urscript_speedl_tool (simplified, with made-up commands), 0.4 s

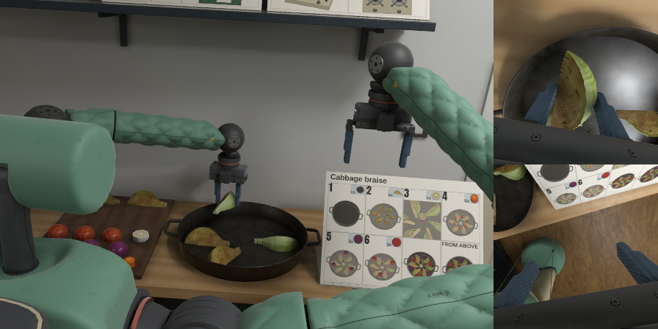R 300 325 915, 0 100 0, 100 0 -9, 110. L -29 612 1264, 0 100 -1, 97 0 -23, 52. Camera 705, 2 36 93, 100 -5 0

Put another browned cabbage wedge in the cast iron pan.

right: speedl(in_tool([0.000, 0.000, 0.000, 0.00, 0.00, 0.00]), a=5)
right: rq_move(0)
left: speedl(in_tool([0.040, 0.217, 0.036, 0.01, 0.00, 0.72]), a=5)
left: rq_move(153)
